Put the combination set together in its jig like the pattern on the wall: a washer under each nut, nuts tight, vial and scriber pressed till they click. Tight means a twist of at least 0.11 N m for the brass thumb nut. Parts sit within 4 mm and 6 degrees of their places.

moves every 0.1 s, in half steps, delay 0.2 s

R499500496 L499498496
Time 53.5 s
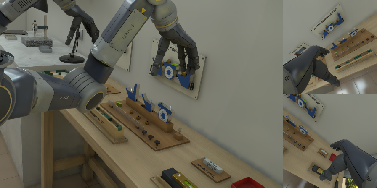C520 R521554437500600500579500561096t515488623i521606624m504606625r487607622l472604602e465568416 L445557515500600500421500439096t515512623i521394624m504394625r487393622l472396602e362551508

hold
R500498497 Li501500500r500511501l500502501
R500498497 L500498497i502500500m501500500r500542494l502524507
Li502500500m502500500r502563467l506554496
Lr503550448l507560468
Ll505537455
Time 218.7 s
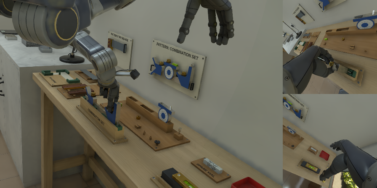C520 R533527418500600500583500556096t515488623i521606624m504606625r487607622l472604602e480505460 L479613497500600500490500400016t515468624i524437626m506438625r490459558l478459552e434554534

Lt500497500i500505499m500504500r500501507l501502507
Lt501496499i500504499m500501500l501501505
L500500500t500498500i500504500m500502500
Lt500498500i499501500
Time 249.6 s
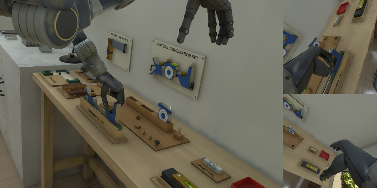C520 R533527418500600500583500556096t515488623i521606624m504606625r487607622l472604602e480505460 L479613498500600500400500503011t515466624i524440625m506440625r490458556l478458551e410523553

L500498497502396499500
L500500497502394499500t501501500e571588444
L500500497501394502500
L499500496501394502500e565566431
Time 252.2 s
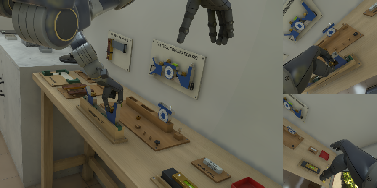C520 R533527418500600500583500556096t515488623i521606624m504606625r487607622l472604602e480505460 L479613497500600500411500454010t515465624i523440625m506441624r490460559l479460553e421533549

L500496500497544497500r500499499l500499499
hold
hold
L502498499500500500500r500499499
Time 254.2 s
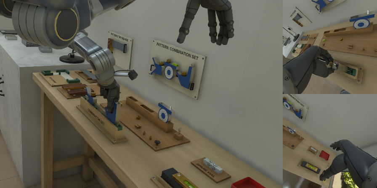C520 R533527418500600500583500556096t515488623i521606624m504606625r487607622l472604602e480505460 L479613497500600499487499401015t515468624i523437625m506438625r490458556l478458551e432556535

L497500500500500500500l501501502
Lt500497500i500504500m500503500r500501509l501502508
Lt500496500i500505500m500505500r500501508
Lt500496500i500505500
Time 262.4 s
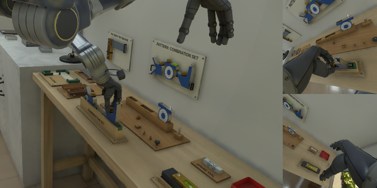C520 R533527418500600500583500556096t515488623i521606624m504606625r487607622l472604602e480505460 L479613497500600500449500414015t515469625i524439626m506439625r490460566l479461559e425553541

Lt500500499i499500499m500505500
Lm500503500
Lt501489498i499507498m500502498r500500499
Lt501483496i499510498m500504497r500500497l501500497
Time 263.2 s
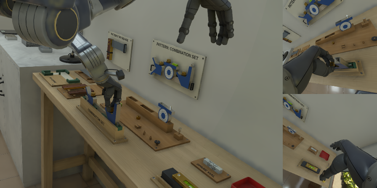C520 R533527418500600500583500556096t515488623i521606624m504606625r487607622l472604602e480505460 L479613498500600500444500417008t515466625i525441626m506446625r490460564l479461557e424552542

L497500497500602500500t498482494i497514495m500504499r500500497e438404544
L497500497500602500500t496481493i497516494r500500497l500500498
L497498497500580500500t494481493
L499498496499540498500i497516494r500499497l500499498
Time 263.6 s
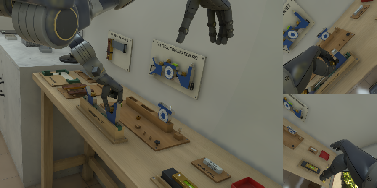C520 R532527418500600500583500556096t515488623i521606624m504606625r487607622l472604602e480505460 L479613498500600500403500475006t520465624i525440627m506448623r490460561l479461554e411535552

Li496517494m500499501
Li495518493m500498501l500499499
hold
Lr499499499l500499499
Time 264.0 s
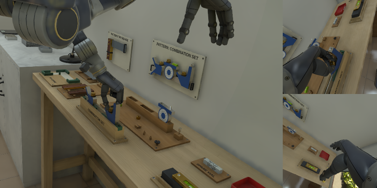C520 R533527418500600500583500556096t515488623i521606624m504606625r487607622l472604602e480505460 L479613498501600501401501511004t517464624i526440627m506451623r490459557l479460552e408524554

hold
L499500496
L498500494t497482493m500497501r500498499l500499500
hold
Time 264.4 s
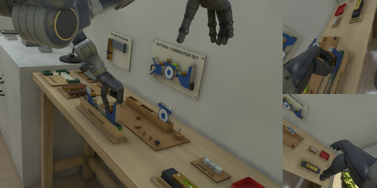C520 R533527418500600500583500556096t515488623i521606624m504606625r487607622l472604602e480505460 L479613498501600500401501511004t517464624i525439627m506451623r490459556l478459551e408524554

hold
hold
L499500496498498501500t498491497i498510497m500499501
L499500496498488501500t501500500i500501500m501500500e504508499
L499500496501454502500t500501500i500498500m500498500e507554496
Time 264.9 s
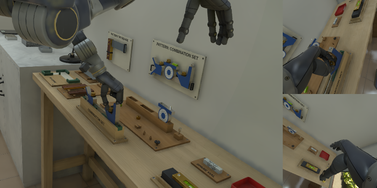C520 R533527418500600500583500556096t515488623i521606624m504606625r487607622l472604602e480505460 L479613498501600500401501511004t516464624i525439627m505450622r490457556l478458551e408524554

L499500496501420502500t500502500i500497500m500496500e524592485
L499500496500404500500t499503499i499496499m500495500e547600469
L502498496500400500500t500506499i499494499m500489501r500501502l500501501
L502498496500398500500t499507500i499497499m500487503r500504504l501502505e571586441
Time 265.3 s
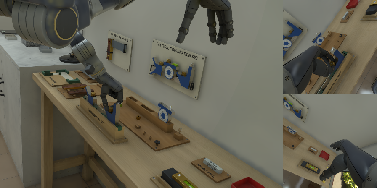C520 R532527418500600500583500556096t515488623i521606624m504606625r487607622l472604602e480505460 L479613497500600499402500479009t516467624i525437627m505449622r490457556l478458551e410534553

L499498496503406500500t499504501m501487503r500501505l500501503
L496498498503440500500t499500501i500501500m501494502r500501503l501501505
Lm501500500r500499504l501501504
L496500501501496502500i500501500m500502500r500499504
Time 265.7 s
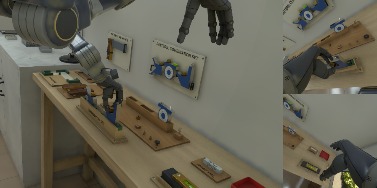C520 R533527418500600500583500556096t515488623i521606624m504606625r487607622l472604602e480505460 L479613497501600499441500420025t516473624i524433626m506435625r490460560l478460554e423553542

Lr500499503l500500502
Lr500500502l500500502
hold
Li500501500r500501501
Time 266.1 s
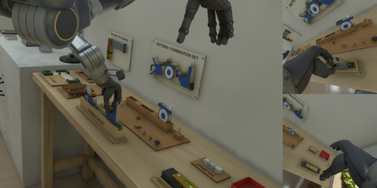C520 R533527418500600500583500556096t515488623i521606624m504606625r487607622l472604602e480505460 L479613497500600500449500414023t515472625i524434626m506435625r490458564l479461558e425555540

L500498500r500501501
hold
hold
hold
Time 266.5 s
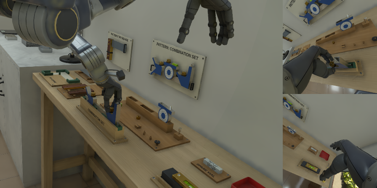C520 R533527418500600500583500556096t515488623i521606624m504606625r487607622l472604602e480505460 L479613497500600500449500414022t515472625i524435626m506435625r490459566l479461560e425555540

Lt500494499i500507499m500505500
Lt500494500
Lt500495500i500506500m500505500
Lt500501500i500499500m500505500
Li500499500m500505500
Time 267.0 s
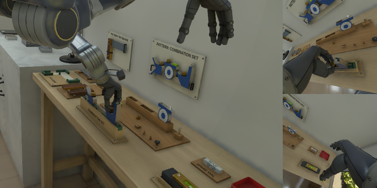C520 R533527418500600500583500556096t515488623i521606624m504606625r487607622l472604602e480505460 L479613497500600500449500414014t515468624i524439625m506438625r490460566l479461560e425555540

Lm500505500
Lt500498500i500501500m500501500
Lt501492498i499504499m500502498r500500499l500500499
L499500498t501489497i499505498m500503497r500500497l501500497
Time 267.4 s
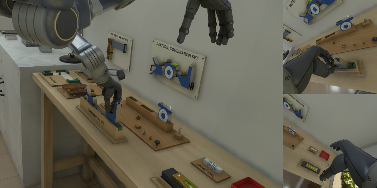C520 R533527418500600500583500556096t515488623i521606624m504606625r487607622l472604602e480505460 L479613497500600500449500414013t515469624i524439626m506443626r490460566l479461560e425555540

Li499505498m500504497
L500498500500522500500t501489497i499506498m499505498r500500497l501500497e488478517
L500498500499564498500t501488496i499507498m499506498r500500497l500500497
L499500498499592498500e439426558
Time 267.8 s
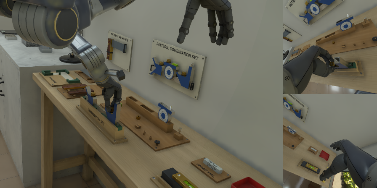C520 R533527418500600500583500556096t515488623i521606624m504606625r487607622l472604602e480505460 L479613497500600500449500414009t515466624i524440625m507444624r490460563l479461557e425555540

L496500498502600499500t500488496m500504498r500500497l500500498
L496500498500602500500l500499498e439406543
L499500498500604500500t496487496i498509497r500499497l500499498e459388529
L499498498499580498500t494485495i498511496m500503499l500499498
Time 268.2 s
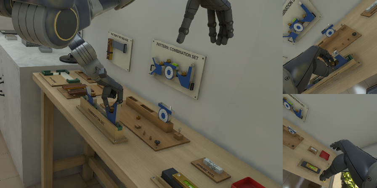C520 R532527418500600500583500556096t515488623i521606624m504606625r487607622l472604602e480505460 L479613497500600500410500457007t519465624i524439625m505446624r490460560l479461555e414541550

L499498496499538498500t496488496m500499501l500499498
L499498496t497486495i498514495m500499501r499499499
Lt497485494i498515495l500499499
Lm501500500r500499499
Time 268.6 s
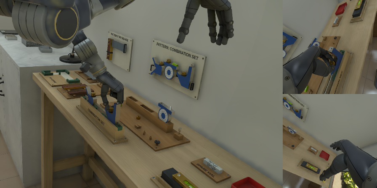C520 R533527418500600500583500556096t515488623i521606624m504606625r487607622l472604602e480505460 L479613498500600501401500511006t517464624i524438626m505449623r490459557l478459552e408524554

Lt497484494i497516495r500499499
Lm500501500
L498500494
hold
Lt497484494m501499501r500499500
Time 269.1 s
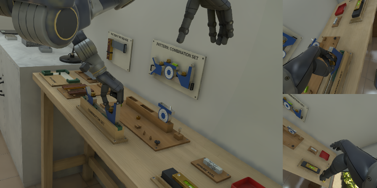C520 R533527418500600500583500556096t515488623i521606624m504606625r487607622l472604602e480505460 L479613498501600500401501511005t517463623i525438626m506449623r490458556l478458551e408524554

hold
hold
L499500496498498501500t498492497i498508497
L499498496498494501500t499500500i500501500m499500500r500501500
L499498496500492500500t500501500i500499500m500498500
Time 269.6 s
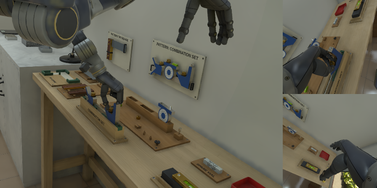C520 R533527418500600500583500556096t515488623i521606624m504606625r487607622l472604602e480505460 L479613498501600500401501511005t516464623i525438626m506449623r490457556l478458551e408524554

L499500496500490500500t500502500i500497500m500497500
L499500496500490500500t500503499i500496499m500495500
L499498496500492500500t499508500i500493499m500486501r500501502l500501501
L499486496t499509501i499494500m500480503r500503503l501503503
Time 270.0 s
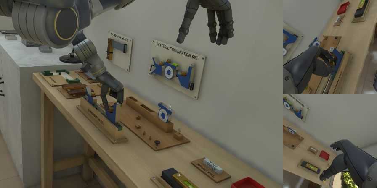C520 R533527418500600500583500556096t515488623i521606624m504606625r487607622l472604602e480505460 L479613498500600500400500505009t517466624i525436626m506449623r490458556l478458551e408526554

L500474497500498500500t499506501i499497500m501481502r500501506l501502505
L514470504503494500500i499500500m501493501l500501503
L532472510501488502500t500501500m501501500r500500503l500500502e525470492
L558476517500482500500r500500502l500500502e544474487
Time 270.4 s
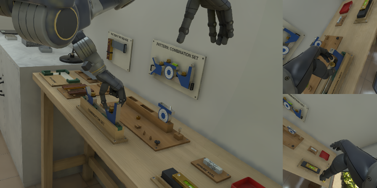C520 R533527418500600500583500556096t515488623i521606624m504606625r487607622l472604602e480505460 L479610497500600499400500501030t515474624i524430626m506429625r490460560l479461554e408526554

L580478525500474500500r500500502
L590482527500470500500r500500502
L590486527500470500500r500500502l501500502e558504473
L591486528502470499500r500500502e563500469
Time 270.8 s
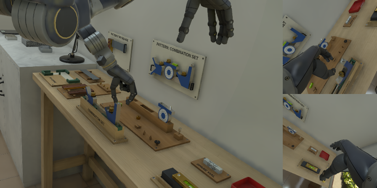C520 R533527418500600500583500556096t515488623i521606624m504606625r487607622l472604602e480505460 L491605501500600500401500488030t515475624i524430625m507430625r490460564l478461557e416521552

L591488526502470499500l500500502e561510467
L590494527502470499500l500500501e562516465
L588504528500472500500e559520459
L585502528502474499500e558518454
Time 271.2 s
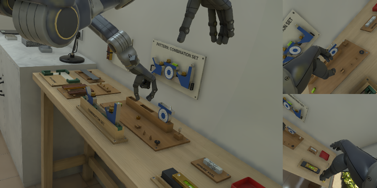C520 R533527418500600500583500556096t515488623i521606624m504606625r487607622l472604602e480505460 L511602508500600500406500465030t515475624i524430625m507430625r490460566l479461559e429522545

L576502523500476497500e551516455
L551506515500482497500e534516466
L525508508502490499500
L505508503
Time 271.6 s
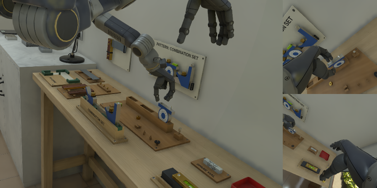C520 R533527418500600500583500556096t515488623i521606624m504606625r487607622l472604602e480506460 L530603513500600499415499447030t515475624i524430625m507430625r490460566l479461559e441526536

L498502501
hold
hold
hold
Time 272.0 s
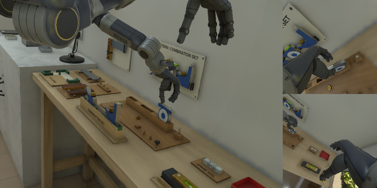C520 R533527418500600500583500556096t515488623i521606624m504606625r487607622l472604602e480505460 L533605515500600500417500444030t515475624i524430625m507430625r490460566l479461559e444527533

hold
L497498500
L498498501
hold
L497498500
hold
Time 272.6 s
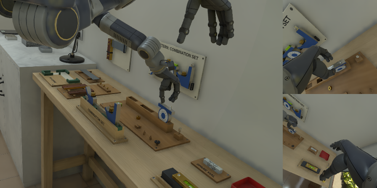C520 R533527418500600500583500556096t515488623i521606624m504606625r487607622l472604602e480505460 L534605515500600500417500444030t515475624i524430625m507430625r490460566l479461559e444527533

hold
L499510498
L499522498
L497534500
L497540500
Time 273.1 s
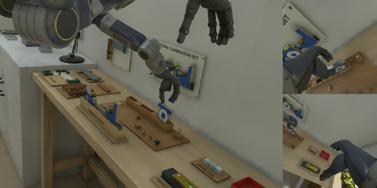C520 R533527418500600500583500556096t515488623i521606624m504606625r487607622l472604602e480505460 L534606515500600500417500444030t515475624i524430625m507430625r490460566l479461559e444528533

L499536498
L497526500
L497512500
hold
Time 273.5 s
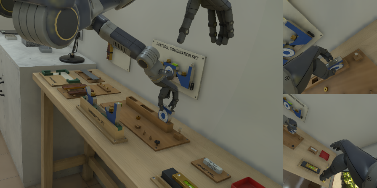C520 R533527418500600500583500556096t515488623i521606624m504606625r487607622l472604602e480505460 L534614515500600500417500444030t515475624i524430625m507430625r490460566l479461559e445533532

hold
Lt500496500i500505500m500503501
Lt500489500i500512500m500511501
Li500511500m500512500
Lt500494499i499503499m499503499r500500499
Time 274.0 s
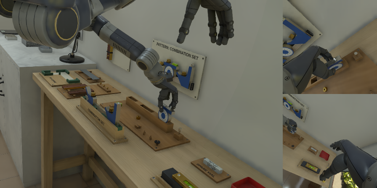C520 R533527418500600500583500556096t515488623i521606624m504606625r487607622l472604602e480505460 L534615515500600500417500444025t515473624i524433626m507432625r490460566l479461559e445534532

Lt501487495i499505497m499503496r500500497l500500498
Lt502478491i498509496m499508495l501500497
Lt502478491i498512496m500510495r500500497
L499490498t502479492i498513496m500511496r500500497l501499497
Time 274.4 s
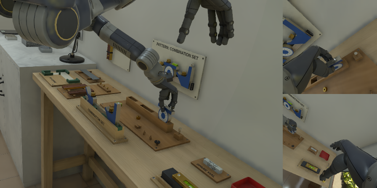C520 R533527418500600500583500556096t515488623i521606624m504606625r487607622l472604602e480505460 L534615515500600500417500444014t515466624i524438625m506438625r490460564l479461558e445534532

L499480498r500500497e504486499
L497468500r500500497l500500498
L496464498500502500500r500500497l500500498
L486464499500516500500
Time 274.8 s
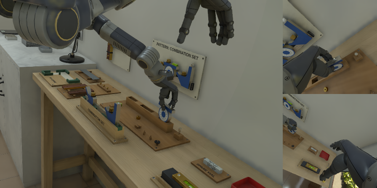C520 R533527418500600500583500556096t515488623i521606624m504606625r487607622l472604602e480505460 L534613515500600500417500444013t515466624i524439625m507438625r491460561l479460555e445533532

L473470499500534500500r499499498l500499498
L454476501500556500500e444480552
L440482500500576500500e434474555
L440486500500576500500r500499498l500499499e436472548
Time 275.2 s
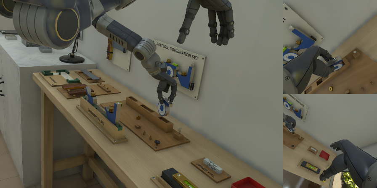C520 R533527418500600500583500556096t515488623i521606624m504606625r487607622l472604602e480505460 L530607515500600500409500459013t515466624i524439625m507438625r490459558l479460552e440529537

L449488498499566498500e446488535
L453490497498562501500
L456490497498560501500r500498499
L456490497500560500500e456542519
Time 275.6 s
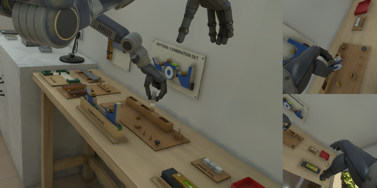C520 R532527418500600500583500556096t515488623i521606624m504606625r487607622l472604602e480505460 L518604515500600500401500511013t515466624i524439625m507438625r490458556l478458551e427524547

L452490498500564500500e463544512
L446488498500574500500e471550506
L439490499499582498500e480546501
L436492498500588500500e496534495
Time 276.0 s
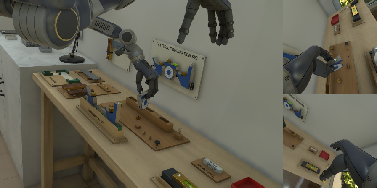C520 R533527418500600500583500556096t515488623i521606624m504606625r487607622l472604602e480505460 L508602515500600500416499555012t515466624i524439625m507438625r490457556l478458551e416531551

L433494498500590500500e512520493
L432496496498590501500e519508492
L432498496501590502500e528502490
L432498496501590502500e529498489
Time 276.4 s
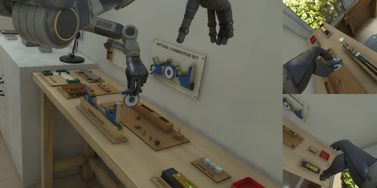C520 R533527418500600500583500556096t515488623i521606624m504606625r487607622l472604602e480505460 L495601515501600500467501594012t515466624i524439625m507438625r490457556l478458551e414538551

L431500498501588502500e531490490
L432502499501588502500e526488491
L432502499503588503500e526486491
L436502498503586503500e522486492
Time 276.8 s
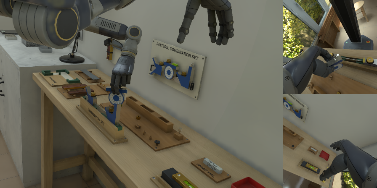C520 R533527418500600500583500556096t515488623i521606624m504606625r487607622l472604602e480505460 L481601515501600499532500595012t515466624i524439625m507438625r490457556l478458551e418538550

L445502499503576500500e515486496
L463508499503550500500
L479512499503524503500
L490508498
